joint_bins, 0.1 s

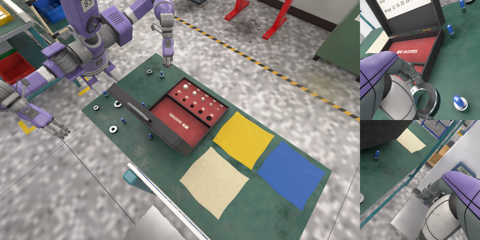R joints 145 86 -65 102 -84 96 -172, 440 -419 242, 0 0 -100, 98 18 0, 96, tips 15 -12 123, 21 106 124, 4 106 125, -13 107 122. L joints 13 109 36 118 116 -55 -8, 468 240 134, 0 0 -100, -71 71 0, 51, tips 14 -15 125, 23 -81 125, 6 -80 125, -10 -43 55. Torso joints 263. Base. Camera 1053 -302 919, -30 33 -89, 75 66 -1

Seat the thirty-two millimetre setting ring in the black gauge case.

128 128 128 128 128 128 128 255 128 128 128 128 128 128 128 128 128 128 128 128 118 138 132 116 135 133 120 96 128 128 128 128 128 128 128 128 128 128 128 128 128 128 128 128
